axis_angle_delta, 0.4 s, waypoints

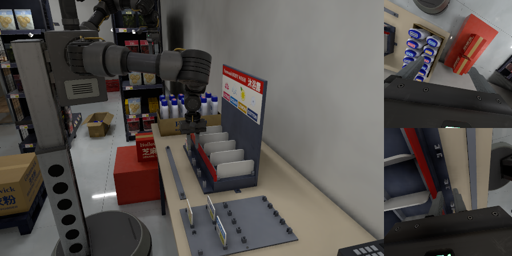R 456 -290 105, 0 1 -100, -98 21 0, 24. L 494 343 449, 0 0 -100, 0 100 0, 110. Base. Camera 25 -1207 607, 39 84 -38, 90 -43 -1

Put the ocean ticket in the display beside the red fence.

right position: -3.7 -14.8 -0.4; rotation: -0.74 0.68 0.00 0.3
left position: 0.0 0.0 0.0
base: 0.0 0.0 0.0
